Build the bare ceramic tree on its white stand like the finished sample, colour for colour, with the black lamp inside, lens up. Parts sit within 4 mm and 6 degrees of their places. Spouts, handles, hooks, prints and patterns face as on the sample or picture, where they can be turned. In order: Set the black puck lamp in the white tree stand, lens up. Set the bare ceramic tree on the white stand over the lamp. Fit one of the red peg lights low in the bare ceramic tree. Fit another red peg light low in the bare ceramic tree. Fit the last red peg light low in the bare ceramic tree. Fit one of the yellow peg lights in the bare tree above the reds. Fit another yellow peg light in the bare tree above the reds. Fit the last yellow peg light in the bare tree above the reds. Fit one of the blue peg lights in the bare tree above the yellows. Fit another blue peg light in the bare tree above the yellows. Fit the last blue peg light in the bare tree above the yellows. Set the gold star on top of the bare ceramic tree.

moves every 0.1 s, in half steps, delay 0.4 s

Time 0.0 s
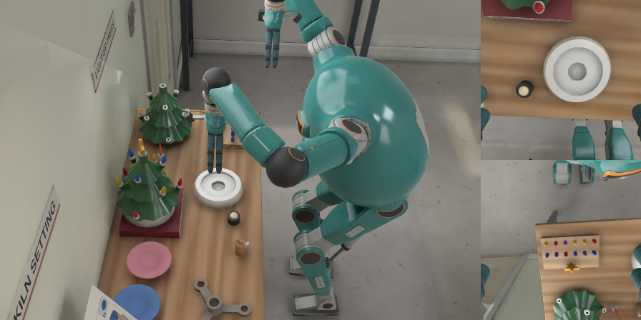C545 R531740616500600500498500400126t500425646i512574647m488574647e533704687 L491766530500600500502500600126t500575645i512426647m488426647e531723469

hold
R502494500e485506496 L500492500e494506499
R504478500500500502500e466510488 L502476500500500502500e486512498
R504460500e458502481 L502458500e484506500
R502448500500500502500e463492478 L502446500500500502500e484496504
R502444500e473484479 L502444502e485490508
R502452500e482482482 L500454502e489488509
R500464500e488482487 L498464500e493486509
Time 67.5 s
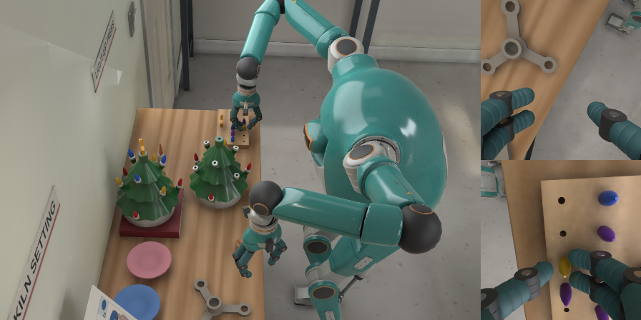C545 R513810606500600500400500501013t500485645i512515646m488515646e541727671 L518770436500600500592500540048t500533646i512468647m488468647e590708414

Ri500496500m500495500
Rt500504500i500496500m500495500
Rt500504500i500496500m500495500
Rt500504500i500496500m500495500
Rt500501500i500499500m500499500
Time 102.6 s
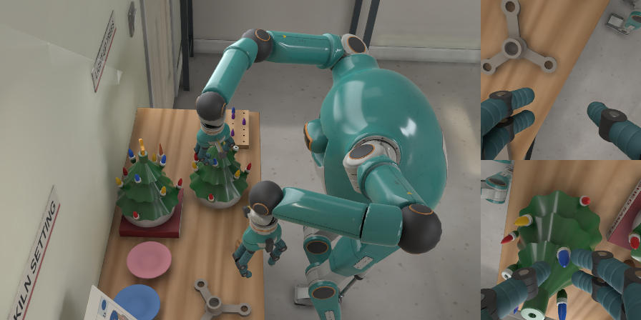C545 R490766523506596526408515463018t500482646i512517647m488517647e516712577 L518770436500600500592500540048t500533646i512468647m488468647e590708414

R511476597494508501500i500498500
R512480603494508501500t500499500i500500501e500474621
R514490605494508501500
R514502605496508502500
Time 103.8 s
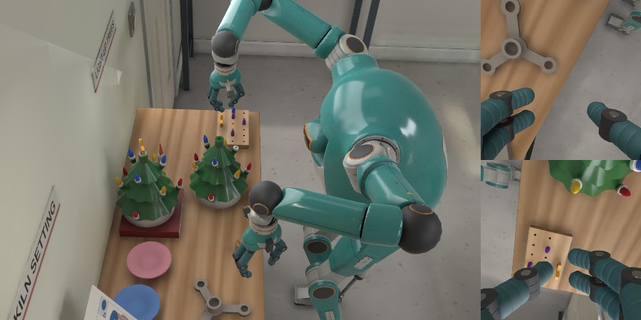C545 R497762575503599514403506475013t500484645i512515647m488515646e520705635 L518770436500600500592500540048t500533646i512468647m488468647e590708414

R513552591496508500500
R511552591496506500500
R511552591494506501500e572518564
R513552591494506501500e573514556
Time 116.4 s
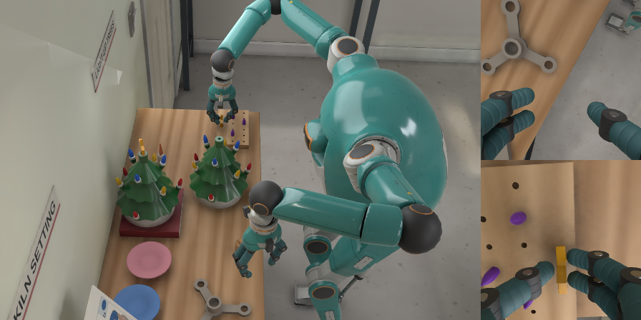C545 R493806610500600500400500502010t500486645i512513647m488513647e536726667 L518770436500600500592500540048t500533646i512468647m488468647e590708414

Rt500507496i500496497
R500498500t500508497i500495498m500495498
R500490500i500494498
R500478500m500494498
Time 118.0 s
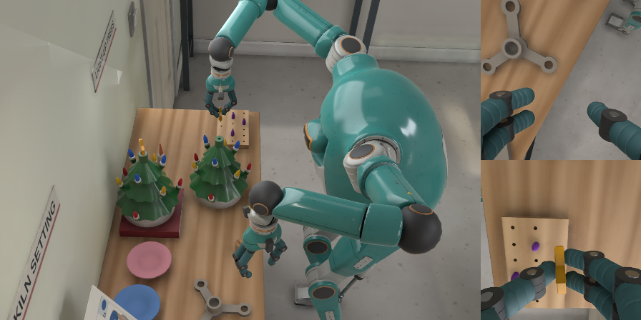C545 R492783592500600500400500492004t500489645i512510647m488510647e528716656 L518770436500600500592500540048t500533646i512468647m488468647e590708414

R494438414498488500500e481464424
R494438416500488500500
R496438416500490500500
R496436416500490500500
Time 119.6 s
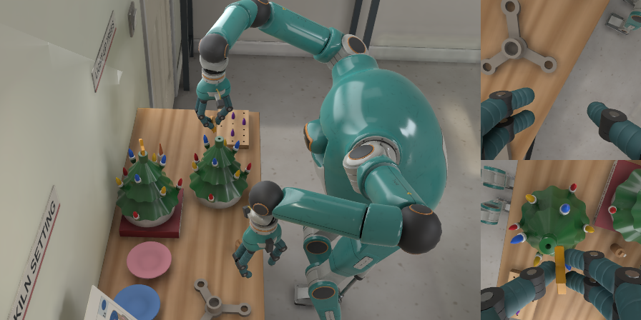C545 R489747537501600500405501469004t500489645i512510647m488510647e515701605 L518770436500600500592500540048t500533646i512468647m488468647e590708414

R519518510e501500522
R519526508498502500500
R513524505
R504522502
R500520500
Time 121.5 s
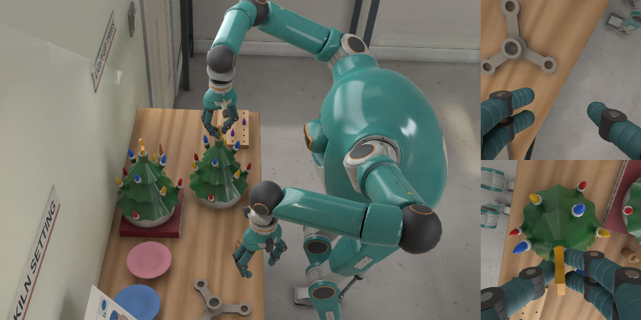C545 R493756539500600499405499470006t500488646i512510647m488510647e514704611 L518770436500600500592500540048t500533646i512468647m488468647e590708414

hold
hold
R500496500
R500490500
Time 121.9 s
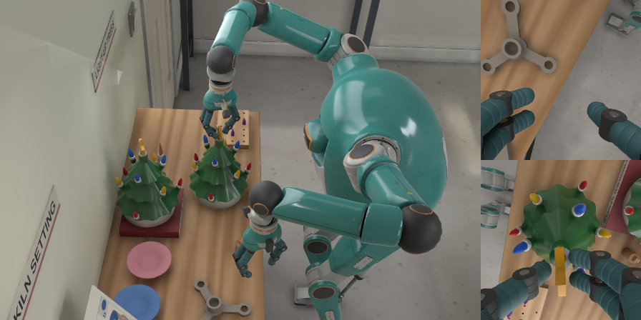C545 R493757539500600499405500470017t500482646i512516647m488516647e514704611 L518770436500600500592500540048t500533646i512468647m488468647e590708414

R500478500
R500464500
R500450500
R500440500
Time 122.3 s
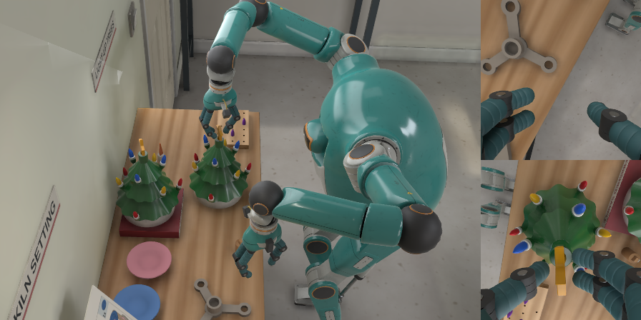C545 R493756539500600499405500470020t500481646i512518647m488518647e514704611 L518770436500600500592500540048t500533646i512468647m488468647e590708414

R503446510t500492500i500508500m500508500
R509462527t500485500i500515500m500515500e515476522
R518478550
R527490573
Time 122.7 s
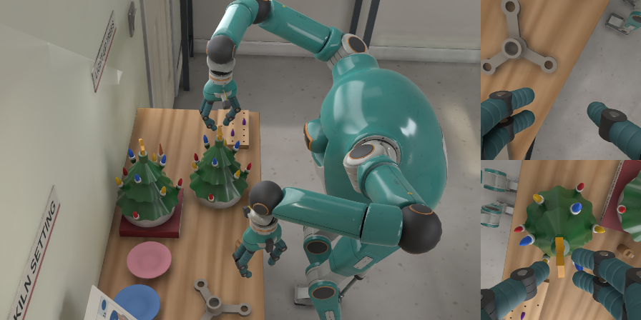C545 R493748539500600499405500470020t500481646i512518647m488518647e516701610 L518769436500600500592500540048t500533646i512468647m488468647e590708414

R532498585
R532502583
R526500567
R517500546
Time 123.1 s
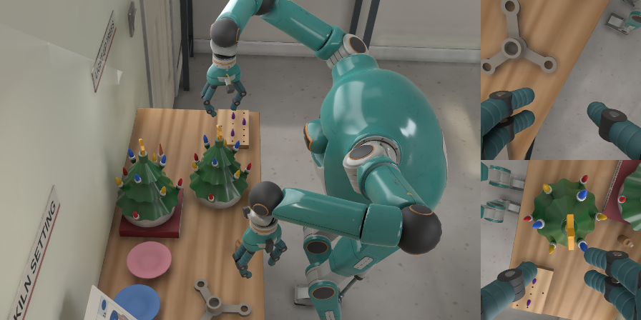C545 R496740547500600499405499470045t500468646i512531647m488531647e518697614 L518770436500600500592500540048t500533646i512468647m488468647e590708414

R509500525
hold
hold
hold
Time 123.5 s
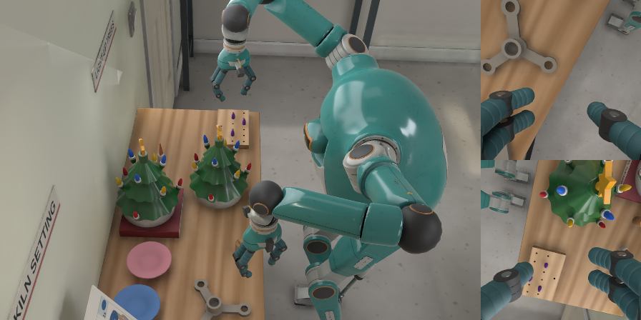C545 R501740561499600498405499470050t500466646i512533647m488533647e523697632 L518769436500600500592500540048t500533646i512468647m488468647e590708414

R500500500
hold
hold
hold
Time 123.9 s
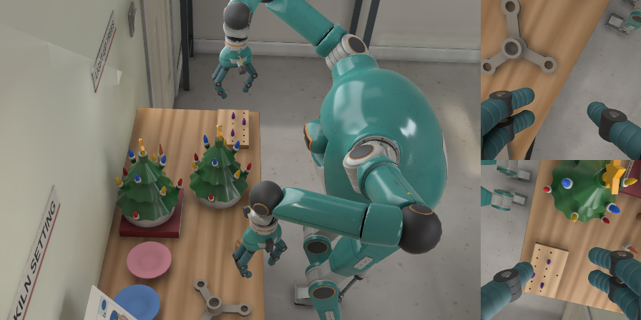C545 R503740565500600499405499470050t500466646i512533647m488533647e524698635 L518770436500600500592500540048t500533646i512468647m488468647e590708414

hold
hold
hold
hold
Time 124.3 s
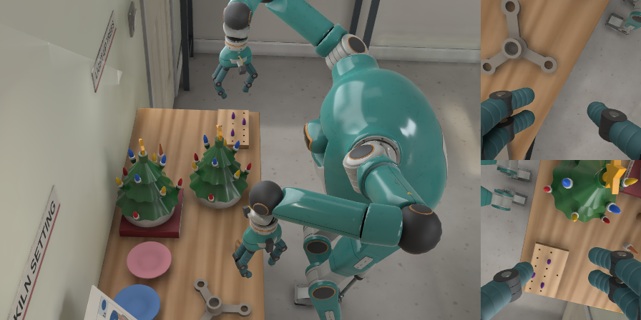C545 R503740565500600499405499470050t500466646i512533647m488533647e524698635 L518770436500600500592500540048t500533646i512468647m488468647e590708414

hold
hold
hold
hold
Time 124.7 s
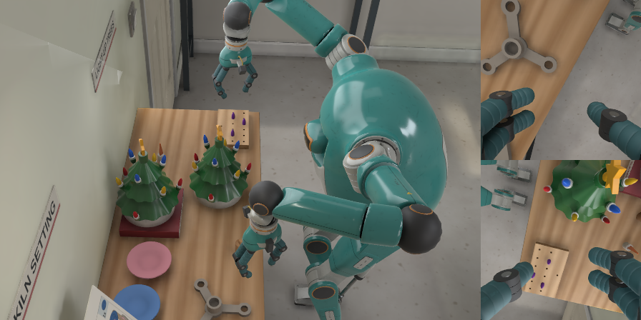C545 R503740565500600499405499470050t500466646i512533647m488533647e524698635 L518770436500600500592500540048t500533646i512468647m488468647e590708414

done
